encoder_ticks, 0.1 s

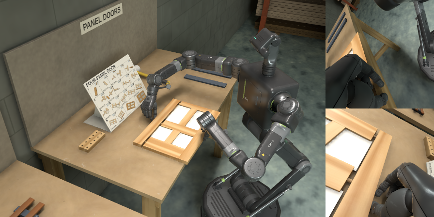R joints 83 56 -85 85 106 -52 -15, 542 -246 18, -14 17 -98, 77 64 0, 4, tips 16 32 124, 16 58 125, 6 44 74, -10 40 66, -22 39 60. L joints 57 27 -57 112 94 -88 -67, 327 7 16, 13 -16 -98, 76 66 -1, 4, tips 13 -34 124, 15 -61 126, 7 -43 74, -10 -40 66, -22 -39 59. Torso joints 269. Base. Camera 985 1159 1100, -28 -78 -57, -94 33 1
2991,2688,1077,3018,3250,1461,1879,4,16,32,124,16,58,125,6,44,74,-10,40,66,-22,39,60,2699,2353,1398,3323,3117,1050,1284,4,13,-34,124,15,-61,126,7,-43,74,-10,-40,66,-22,-39,59,269,0,0,2048

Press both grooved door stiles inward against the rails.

2992,2685,1095,2987,3288,1425,1832,2,16,35,123,16,56,124,6,44,75,-10,40,65,-21,39,59,2697,2366,1408,3363,3111,1061,1312,4,7,-33,124,15,-60,126,7,-43,74,-10,-40,66,-21,-40,58,269,0,0,2048
